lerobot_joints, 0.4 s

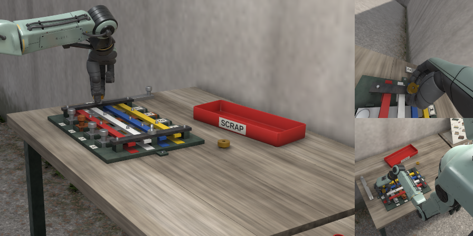R joints 5 10 86 33 -79 -65, 582 72 56, 1 0 -100, 54 84 0, 40, tips 20 26 149, 31 85 150, 8 86 150, -13 49 79. Torso joints 828. Base. Camera -262 -1365 501, 59 75 -30, 78 -62 1
{"j1.pos": 5.3, "j2.pos": 10.3, "j3.pos": 85.8, "j4.pos": 33.2, "j5.pos": -78.9, "j6.pos": -64.5, "grip.pos": 35, "thumb_x.pos": 19.8, "thumb_y.pos": 26.2, "thumb_z.pos": 148.6, "index_x.pos": 31.0, "index_y.pos": 85.3, "index_z.pos": 149.9, "middle_x.pos": 8.5, "middle_y.pos": 85.8, "middle_z.pos": 149.8, "ring_x.pos": -13.3, "ring_y.pos": 48.6, "ring_z.pos": 78.6, "t1.pos": 827.7, "forward.pos": 0.0, "left.pos": 0.0, "turn_left.pos": 0.0}

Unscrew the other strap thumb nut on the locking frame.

{"j1.pos": 5.5, "j2.pos": 6.3, "j3.pos": 91.3, "j4.pos": 32.1, "j5.pos": -78.5, "j6.pos": -60.6, "grip.pos": 35, "thumb_x.pos": 19.8, "thumb_y.pos": 26.4, "thumb_z.pos": 148.7, "index_x.pos": 31.0, "index_y.pos": 85.4, "index_z.pos": 149.8, "middle_x.pos": 8.5, "middle_y.pos": 85.5, "middle_z.pos": 149.7, "ring_x.pos": -13.3, "ring_y.pos": 48.6, "ring_z.pos": 79.2, "t1.pos": 827.7, "forward.pos": 0.0, "left.pos": 0.0, "turn_left.pos": 0.0}
